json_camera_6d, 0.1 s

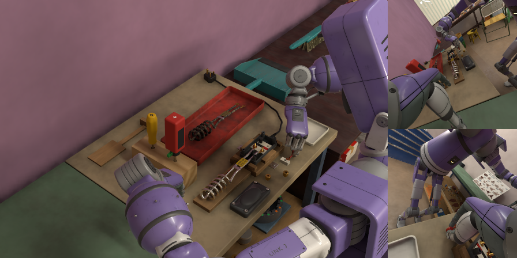R 306 66 1568, -10 82 57, -2 57 -82, 0, tips 15 35 124, 16 57 125, 7 44 64, -10 42 57. L -58 190 1241, -3 76 65, -49 55 -67, 66, tips 15 8 124, 16 -102 125, 6 -43 74, -10 -40 66. Base. Camera 1926, 2 -77 -64
{"right": {"position": [0.306, 0.066, 1.568], "rotation": [0.995, 0.094, 0.039, -0.022, 0.568, -0.823], "gripper": 0.000, "thumb": [0.015, 0.035, 0.124], "index": [0.016, 0.057, 0.125], "middle": [0.007, 0.044, 0.064], "ring": [-0.010, 0.042, 0.057]}, "left": {"position": [-0.058, 0.190, 1.241], "rotation": [0.869, 0.338, -0.361, -0.494, 0.552, -0.672], "gripper": 0.066, "thumb": [0.015, 0.008, 0.124], "index": [0.016, -0.102, 0.125], "middle": [0.006, -0.043, 0.074], "ring": [-0.010, -0.040, 0.066]}, "base": [0.000, 0.000, 0.000]}

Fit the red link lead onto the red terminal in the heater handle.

{"right": {"position": [0.306, 0.063, 1.565], "rotation": [0.995, 0.094, 0.039, -0.022, 0.568, -0.823], "gripper": 0.000, "thumb": [0.016, 0.044, 0.121], "index": [0.018, 0.048, 0.122], "middle": [0.007, 0.045, 0.062], "ring": [-0.010, 0.042, 0.056]}, "left": {"position": [-0.058, 0.190, 1.241], "rotation": [0.869, 0.338, -0.361, -0.494, 0.550, -0.673], "gripper": 0.066, "thumb": [0.015, 0.008, 0.124], "index": [0.016, -0.102, 0.125], "middle": [0.006, -0.044, 0.074], "ring": [-0.010, -0.040, 0.066]}, "base": [0.000, 0.000, 0.000]}
